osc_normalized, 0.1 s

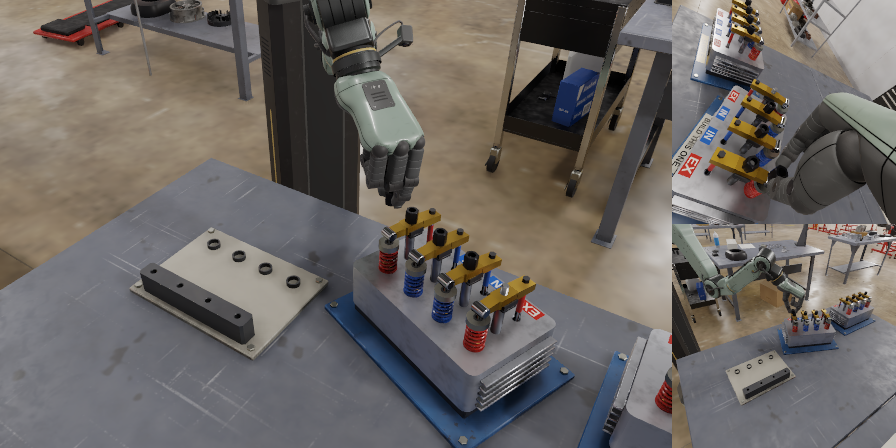R 641 -279 229, 2 0 -100, 100 -9 2, 3, tips 19 41 149, 21 72 150, 8 54 75, -13 52 67. Base. Camera 1205 -687 703, -69 39 -61, 50 87 -1

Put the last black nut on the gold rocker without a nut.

[0.140, 0.031, 0.036, 0.003, -0.001, 0.044, 1.00, 0.000, 0.000, 0.000, 0.000, 0.000, 0.000, 0.000, 0.000, 0.000, 0.000, 0.000, 0.000, 0.000, 0.000, 0.000]
